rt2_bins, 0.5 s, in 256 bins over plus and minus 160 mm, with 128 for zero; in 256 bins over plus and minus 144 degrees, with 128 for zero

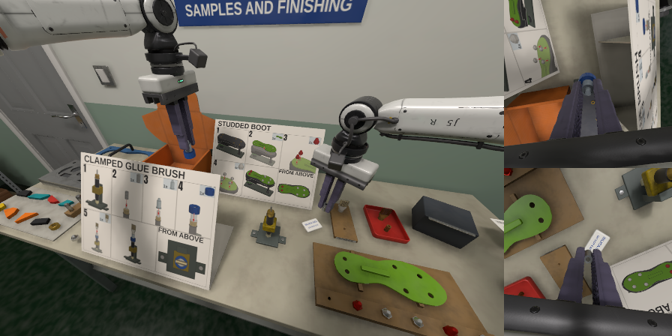R 501 -157 141, 0 0 -100, 66 75 0, 11. L 537 236 294, 0 0 -100, -99 16 0, 17. Base. Camera 157 11 510, 80 10 -60, 13 -99 0

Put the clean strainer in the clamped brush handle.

0 107 227 165 128 128 88 255 128 128 128 128 128 128 254 128 128 128
